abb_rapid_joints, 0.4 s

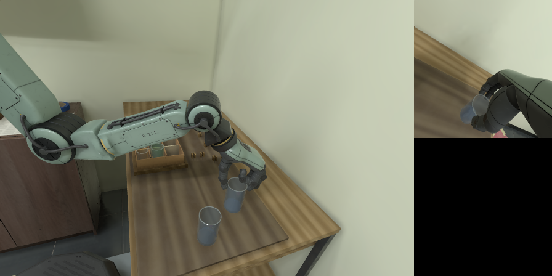R joints 75 24 90 8 -78 -11, 294 -611 937, 0 0 -100, 46 -89 0, 52, tips 20 19 149, 31 90 150, 8 90 150, -13 49 72. Torso joints 699. Base. Camera -159 -619 1331, 84 21 -50, 30 -95 10
MoveAbsJ [74.7,24.4,90.2,7.6,-78.2,-11.5], vmax, fine, tool0;
g_MoveTo 51.9;
Set_thumb [19.7,19.2,148.9];
Set_index [31.2,90.2,150.1];
Set_middle [8.2,90.4,150.0];
Set_ring [-13.3,49.3,71.6];
Set_torso [699.4];
Set_base [0.0,0.0,0.0];

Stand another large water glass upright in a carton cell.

MoveAbsJ [68.5,19.5,103.1,10.8,-87.1,-15.4], vmax, fine, tool0;
g_MoveTo 37.3;
Set_thumb [20.6,30.1,147.8];
Set_index [30.6,84.7,149.9];
Set_middle [8.1,84.8,148.8];
Set_ring [-13.3,50.5,67.9];
